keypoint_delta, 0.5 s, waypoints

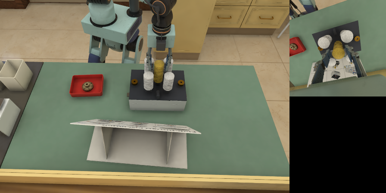R 55 634 581, 0 100 -1, 100 0 -3, 58. Camera 858, 0 83 56, 100 0 0

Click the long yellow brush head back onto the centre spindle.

R500473500461499501541499498
